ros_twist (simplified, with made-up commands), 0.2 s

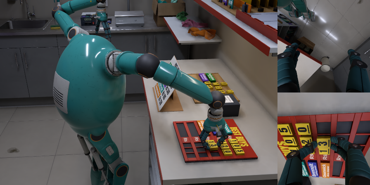R 174 -703 38, 12 2 -99, -84 54 -9, 32, tips 0 -24 145, 12 24 146, -12 24 146. L 268 365 272, -1 0 -100, -3 100 0, 126, tips 0 75 145, 12 -74 147, -12 -74 147. Base. Camera -695 -1334 822, 53 71 -46, 80 -60 -1

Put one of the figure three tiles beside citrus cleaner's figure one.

right_twist: {linear: {x: -0.010, y: -0.005, z: -0.013}, angular: {x: -0.03, y: 0.03, z: 0.00}}
right_gripper: {position: 0.017}
right_thumb: {thumb_x: 0.000, thumb_y: 0.000, thumb_z: 0.000}
right_index: {index_x: 0.000, index_y: 0.000, index_z: 0.000}
right_middle: {middle_x: 0.000, middle_y: 0.000, middle_z: 0.000}
left_twist: {linear: {x: 0.000, y: 0.000, z: 0.000}, angular: {x: 0.00, y: 0.00, z: 0.00}}
left_gripper: {position: 0.126}
left_thumb: {thumb_x: 0.000, thumb_y: 0.000, thumb_z: 0.000}
left_index: {index_x: 0.000, index_y: 0.000, index_z: 0.000}
left_middle: {middle_x: 0.000, middle_y: 0.000, middle_z: 0.000}
cmd_vel: {linear: {x: 0.000, y: 0.000}, angular: {z: 0.00}}
